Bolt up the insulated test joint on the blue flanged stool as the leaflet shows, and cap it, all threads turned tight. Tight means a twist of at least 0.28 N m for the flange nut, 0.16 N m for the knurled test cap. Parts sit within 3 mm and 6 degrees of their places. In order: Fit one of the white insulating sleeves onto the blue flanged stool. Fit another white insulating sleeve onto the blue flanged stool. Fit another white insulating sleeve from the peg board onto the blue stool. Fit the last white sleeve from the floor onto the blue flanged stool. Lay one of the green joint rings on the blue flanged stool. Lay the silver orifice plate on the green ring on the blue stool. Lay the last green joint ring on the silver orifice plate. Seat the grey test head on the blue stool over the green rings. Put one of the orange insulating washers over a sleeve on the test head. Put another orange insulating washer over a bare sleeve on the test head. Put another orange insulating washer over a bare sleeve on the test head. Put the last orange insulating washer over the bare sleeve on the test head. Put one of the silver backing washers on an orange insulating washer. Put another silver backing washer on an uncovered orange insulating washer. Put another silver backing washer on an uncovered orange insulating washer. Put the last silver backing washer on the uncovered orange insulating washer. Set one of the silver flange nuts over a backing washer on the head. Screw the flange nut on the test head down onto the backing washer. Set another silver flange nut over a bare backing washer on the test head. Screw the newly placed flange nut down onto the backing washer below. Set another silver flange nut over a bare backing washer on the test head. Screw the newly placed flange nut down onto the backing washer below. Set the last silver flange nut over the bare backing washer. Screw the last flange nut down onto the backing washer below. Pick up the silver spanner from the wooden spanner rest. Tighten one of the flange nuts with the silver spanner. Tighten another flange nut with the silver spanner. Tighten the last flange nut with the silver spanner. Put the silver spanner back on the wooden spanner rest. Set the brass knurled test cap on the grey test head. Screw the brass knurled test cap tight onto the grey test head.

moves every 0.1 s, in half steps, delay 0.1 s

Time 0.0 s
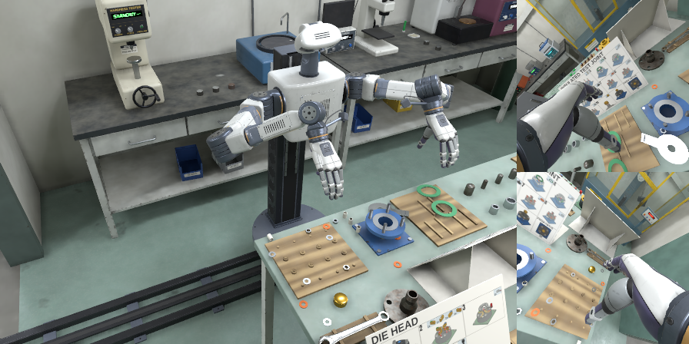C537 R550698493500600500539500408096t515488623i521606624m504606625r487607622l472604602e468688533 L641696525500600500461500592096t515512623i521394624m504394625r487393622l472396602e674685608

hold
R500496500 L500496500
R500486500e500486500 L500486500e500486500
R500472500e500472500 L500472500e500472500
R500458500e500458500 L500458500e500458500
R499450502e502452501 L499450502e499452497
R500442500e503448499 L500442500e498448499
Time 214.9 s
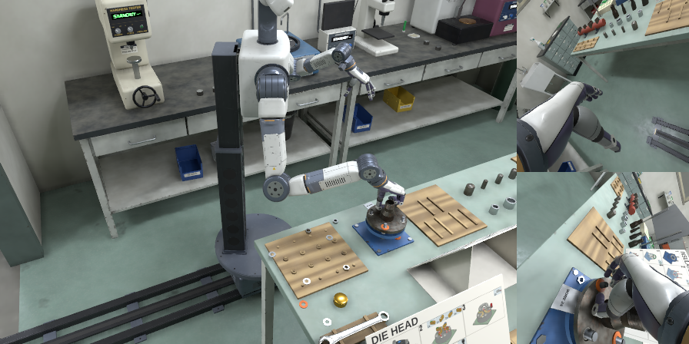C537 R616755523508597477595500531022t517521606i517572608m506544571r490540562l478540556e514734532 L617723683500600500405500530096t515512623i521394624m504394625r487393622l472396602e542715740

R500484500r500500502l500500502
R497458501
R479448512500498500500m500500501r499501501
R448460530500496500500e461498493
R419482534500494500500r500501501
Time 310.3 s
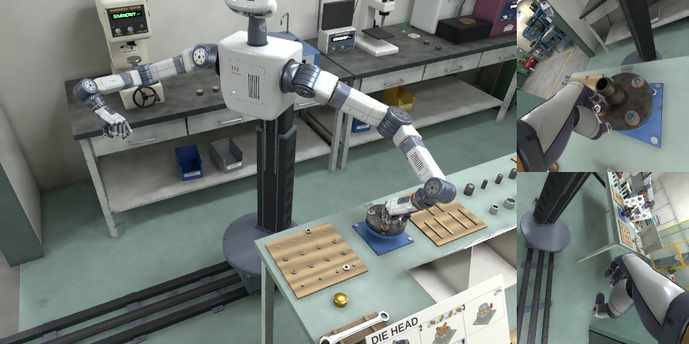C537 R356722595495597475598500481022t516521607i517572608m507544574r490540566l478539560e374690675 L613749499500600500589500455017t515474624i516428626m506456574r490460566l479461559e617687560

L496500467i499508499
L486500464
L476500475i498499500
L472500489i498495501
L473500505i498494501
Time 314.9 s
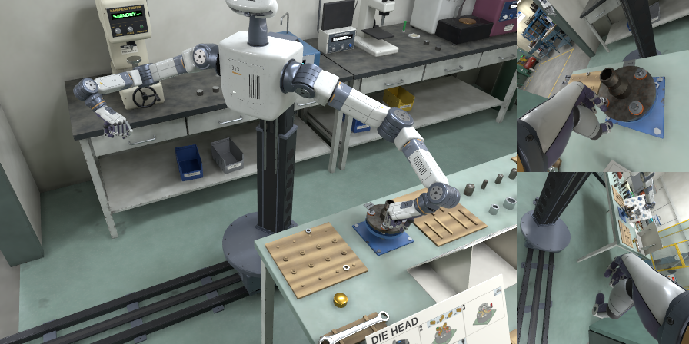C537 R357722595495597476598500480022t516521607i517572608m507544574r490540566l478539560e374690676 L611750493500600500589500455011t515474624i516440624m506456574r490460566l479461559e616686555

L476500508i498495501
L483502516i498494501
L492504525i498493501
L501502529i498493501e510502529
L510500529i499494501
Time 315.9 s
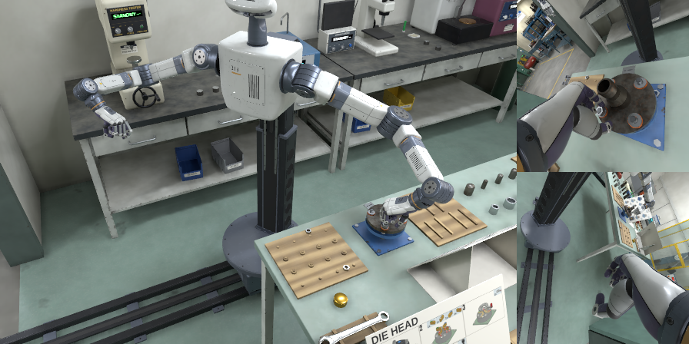C537 R357722595495597475598500481022t516521607i517572608m507544574r490540566l478539560e374690675 L611749500500600500589500455018t515474624i514425626m506456574r490460566l479461559e618687562

L513502473i501510498
L505502467i501514498
L495502464i500519497
L487500463i499523497
L479500465i497525496
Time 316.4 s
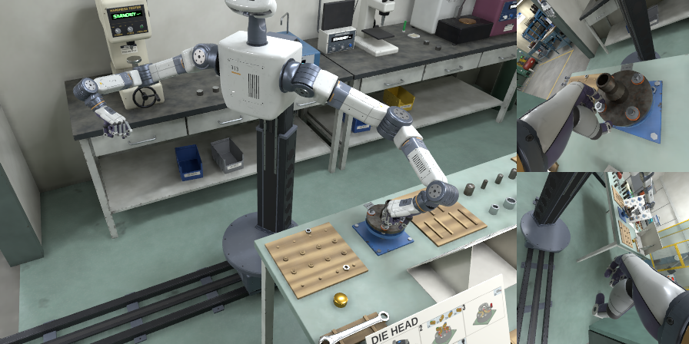C537 R356722596495597475598500481022t516521607i517572608m507544574r490540566l478539560e374690675 L612749497500600502589501454022t515474624i519419627m506456574r490460566l479461559e617686556

L473500469i496527495
L473502478i496529494
L486504498i502529493
L496504522i501513495
L502498532i500504498
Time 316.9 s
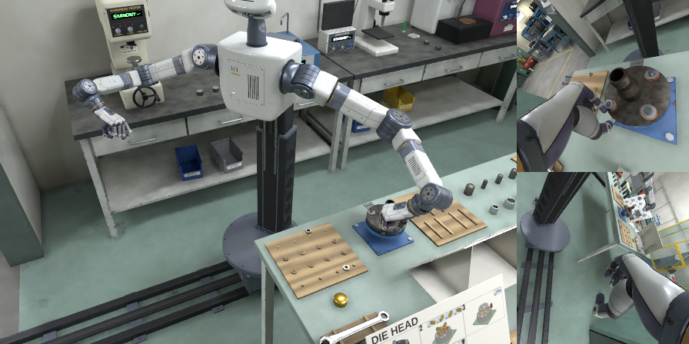C537 R356722594495597476598500480022t516521607i517572608m507544574r490540566l478539560e374690676 L607750494500600500589500455007t515474624i517447621m506456574r490460566l479461559e617687558

L509498533i498497501
L516498532i496488505e507498521
L518500518i495482507e505496509
L522504506i494479507e503492499
L517504493i494479505
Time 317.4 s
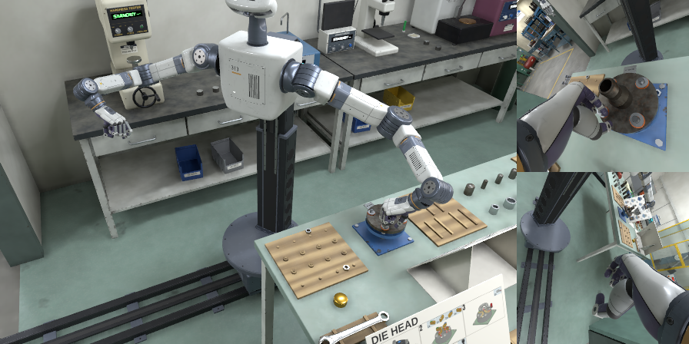C537 R357722595495597475598500481022t516521607i517572608m507544574r490540566l478539560e374690675 L610749499500600500589500455006t515474624i517450620m506456574r490460566l479461559e618687562

L515502483i495480504
L508500475i496485502
L498498468
L486498464
L476498466
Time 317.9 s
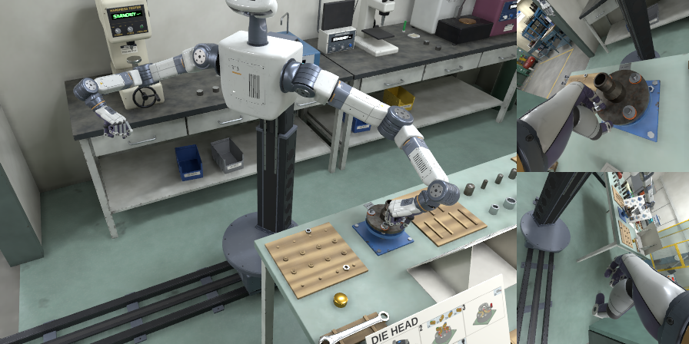C537 R357722596495597475598500481022t516521607i517572608m507544574r490540566l478539560e374690675 L614750497500600501589500455014t515474624i516433626m506456574r490460566l479461559e617685556

L477500478
Li496486500
Li496488500
Li497492500
Li498497500
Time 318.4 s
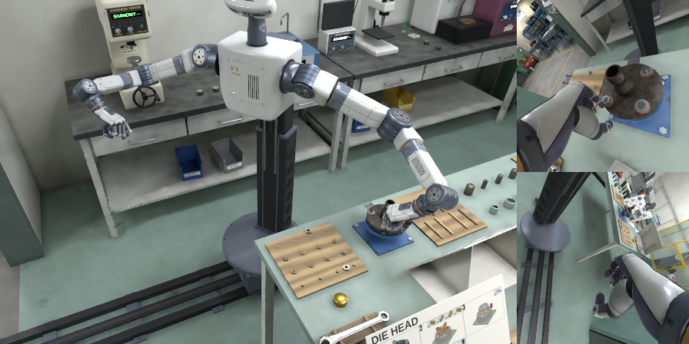C537 R356722595495597475598500480022t516521607i517572608m507544574r490540566l478539560e374690676 L611749493500600500589500455019t515474624i514425626m506456574r490460566l479461559e616685555

Li498500500
L492502503i499503499
L482500505i499504499
L478502509i499504499
L481500516i499504500
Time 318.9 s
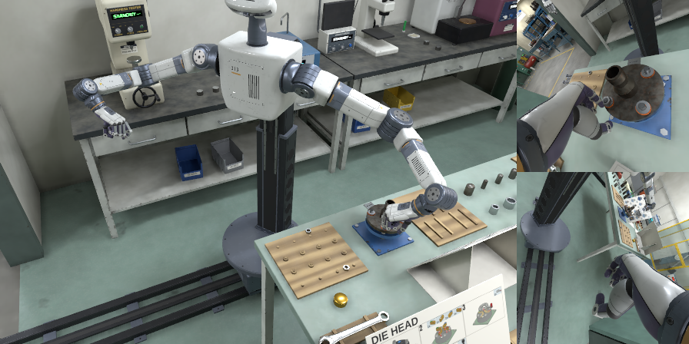C537 R356722595495597475598500480022t516521607i517572608m507544574r490540566l478539560e374690676 L609750493500600500590500456018t515474624i514427625m506456574r490460566l479461559e616686555

L490500522i500504500
L497500525i500505500
L506500525i500505500
L516500523
L523500513i500506499
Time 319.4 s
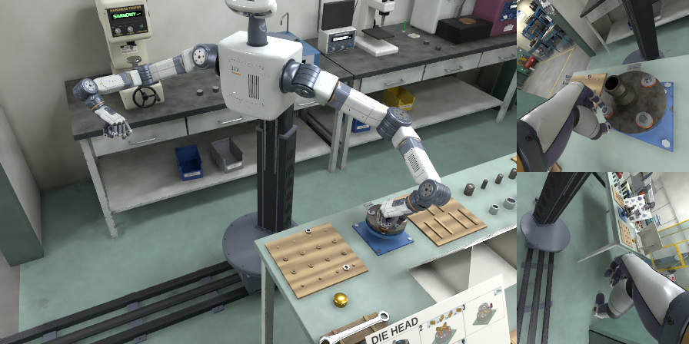C537 R356722595495597475598500480022t516521607i517572608m507544574r490540566l478539560e374690676 L607749498500600500589500455017t515474624i514428626m506457574r490460566l479461559e618688562

L524502505i501507499
L523502493i501508498
L522500482i501509498
L516500472i501510498
L508500466i500514497e494482466
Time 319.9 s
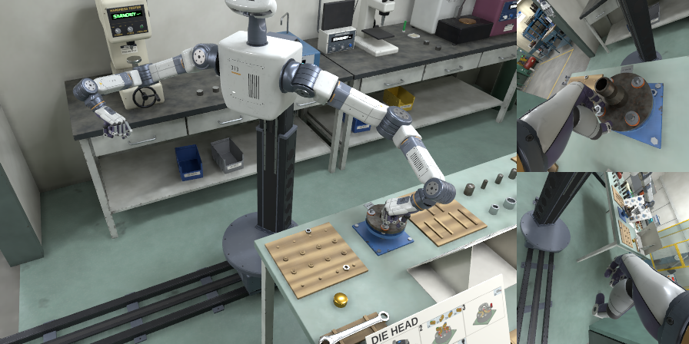C537 R356722595495597475598500481022t516521607i517572608m507544574r490540566l478539560e374690675 L612750500500600501589501455019t515474624i515425626m506456574r490460566l479461559e618688561

L498500463i500519497
L490500462i499523496
L481500462i499525495
L474500467i497527494
L471500473i497527493
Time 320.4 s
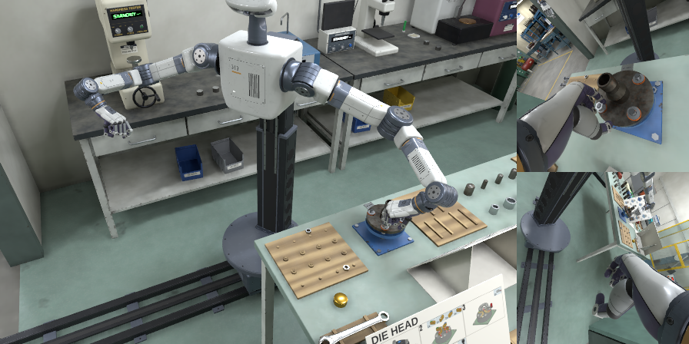C537 R357722596495597475598500481022t516521607i517572608m507544574r490540566l478539560e374690675 L612750497500600503588501453020t515474624i520422627m506456574r490460566l479461559e617685556

L476500482i497529493
L493502505i502526493
L503502526i501512496
L501498529i499503499
L494500531i498498501
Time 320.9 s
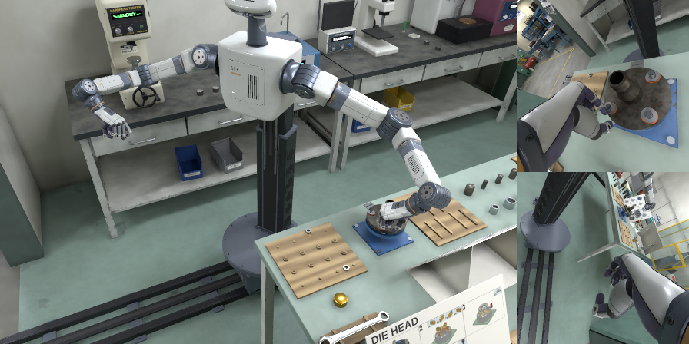C537 R356722595495597476598500480022t516521607i517572608m507544574r490540566l478539560e374690676 L606750495500600498589500455006t515474624i517449621m506456574r490460566l479461559e617687560

L495498529i497494502
L500498529i496489503
L502500528i495484504
Li494482504
Li494483504
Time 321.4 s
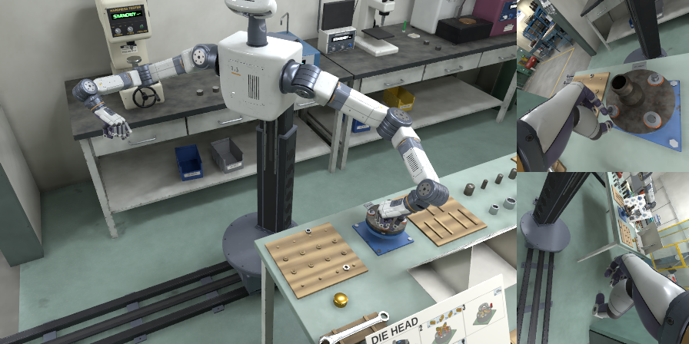C537 R356722594495597476598500480022t516521607i517572608m507544574r490540566l478539560e374690676 L604748496500600498589499455008t515474624i517446622m506456574r490460566l479461559e617688561

Li496490501
Li499498500
Li500502500
Li501504500
L497496501
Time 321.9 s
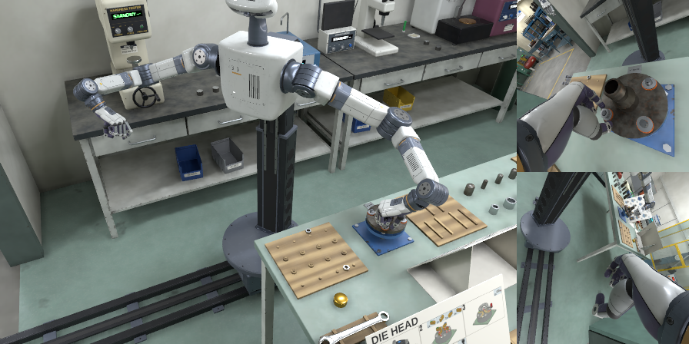C537 R357722595495597476598500481022t516521607i517572608m507544574r490540566l478539560e374690675 L605750499500600500589500455016t515474624i514430626m506456574r490460566l479461559e618688562

L496498498
hold
hold
hold
hold
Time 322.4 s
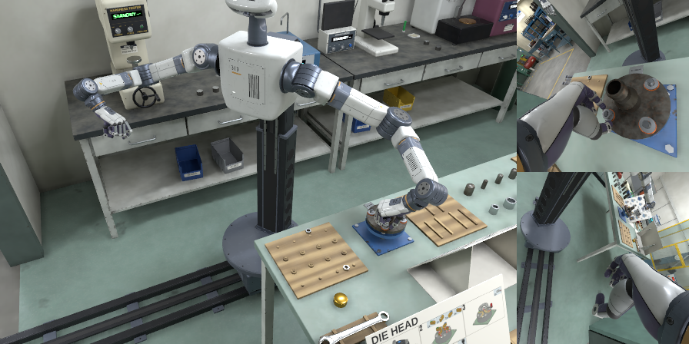C537 R357722595495597475598500481022t516521607i517572608m507544574r490540566l478539560e374690676 L605749498500600500589500455015t515474624i515432626m506456574r490460566l479461559e618688562

L508500497
L516500494
L521500499
L519500507
L522502510
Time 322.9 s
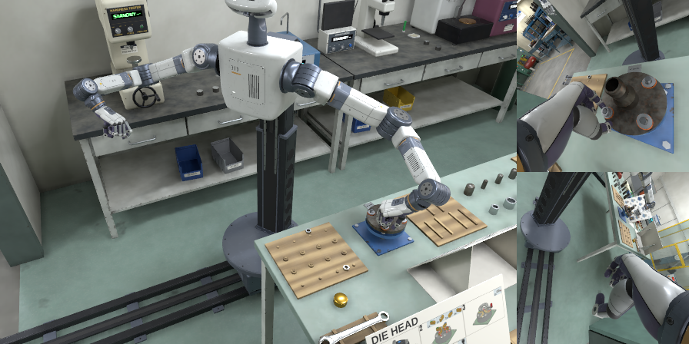C537 R356722595495597475598500480022t516521607i517572608m507544574r490540566l478539560e374690676 L607749498500600500589500455017t515474624i514428626m506456574r490460566l479461559e618688561

L524502505i501506499
L525502494
L521502484i501510498
L512502475i500512498
L505500467i500515497e495484469
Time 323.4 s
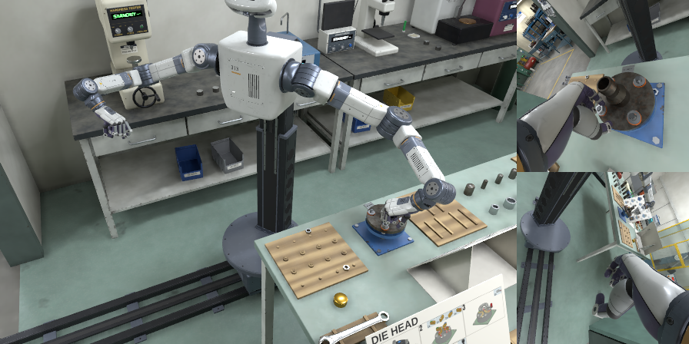C537 R356722595495597475598500481022t516521607i517572608m507544574r490540566l478539560e374690675 L611749499500600501589501455019t515474624i516423626m506456574r490460566l479461559e617687560

L493500463i499517497
L486500460i499520496
L476500462i497522496
L472502466i496522495
L469502472i495523495
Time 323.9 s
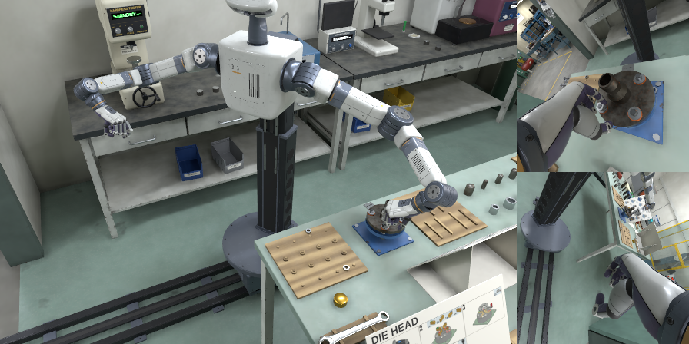C537 R357722596495597475598500481022t516521607i517572608m507544574r490540566l478539560e374690675 L611749497500600503588501453019t515474624i521425627m506456574r490460566l479461559e617686556

L477502482i496526494
L495504511i501520495
L504500529i499506498
L511496532i498499500
L518502533i497494502
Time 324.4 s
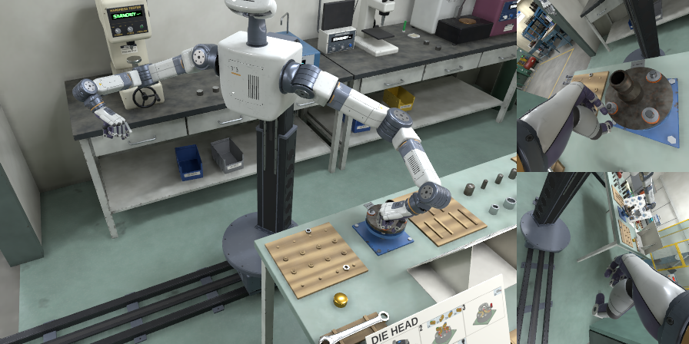C537 R356722595495597476598500480022t516521607i517572608m507544574r490540566l478539560e374690676 L606749494500600498589499455006t515474624i517450621m506456574r490460566l479461559e617687560

L525504532i496490502
L527504531i495486504
L525502521i494481505
L518502495i494479505
L508504475i494483502
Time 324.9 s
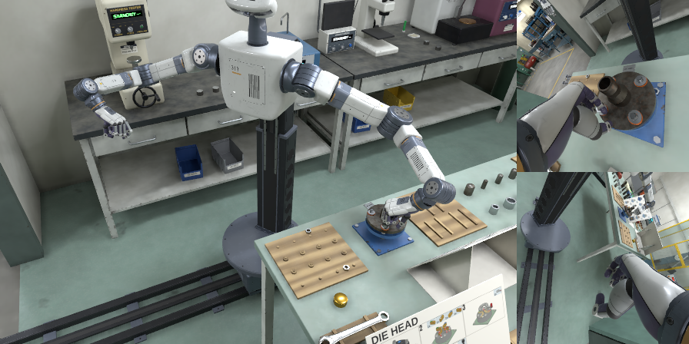C537 R357722596495597475598500481022t516521607i517572608m507544574r490540566l478539560e374690675 L612749499500600500590500456011t515474624i516440624m506456574r490460566l479461559e618687560

L498504468i495486502
L486502473i495486501e496488476
L479500479i495484502
L474502490i495484501
L470502497i495484501
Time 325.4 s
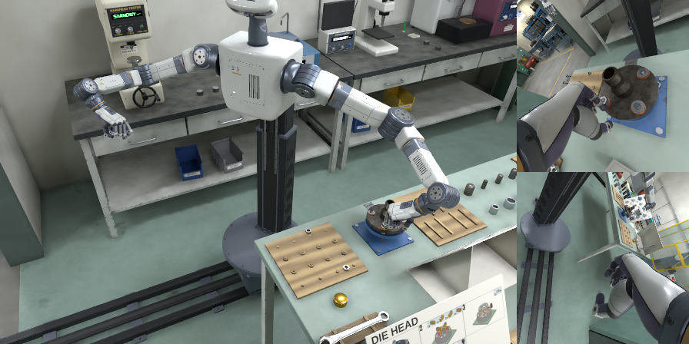C537 R357722595495597475598500480022t516521607i517572608m507544574r490540566l478539560e374690676 L611749493500600500589500455014t515474624i515434625m506456574r490460566l479461559e616684555

L475504510
L483500516i500504500
L493500523i501510499
L499500524i502511499
L495500520
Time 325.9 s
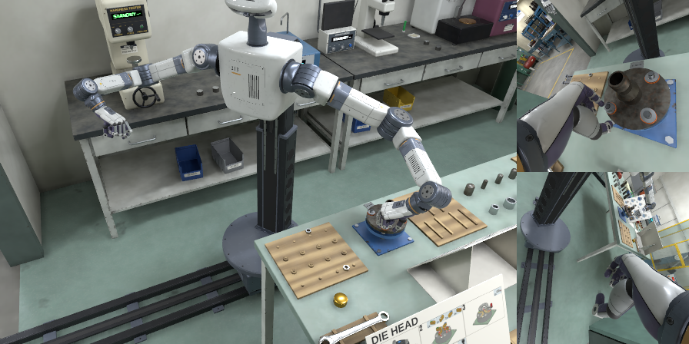C537 R357722595495597475598500481022t516521607i517572608m507544574r490540566l478539560e374690676 L606749496500600500589500455017t515474624i514427625m506457574r490460566l479461559e617687560

L489500513i501504500
L490500506i500503500
L495500502i500501500
hold
hold
